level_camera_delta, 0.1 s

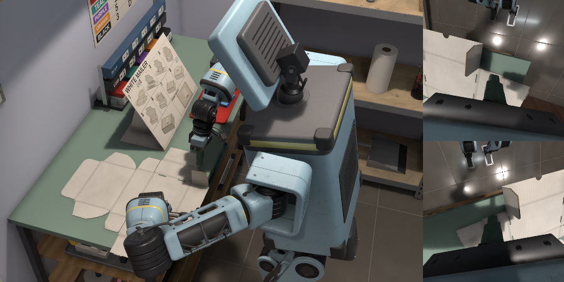R -36 1385 1377, -9 96 -25, -32 -27 -91, 0. L -150 1385 1056, 8 97 25, -33 26 -91, 0. Base. Camera 1447, 0 68 73, 100 -1 0

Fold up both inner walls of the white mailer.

R481502542510500496501 L457501479489500504501 B500500500
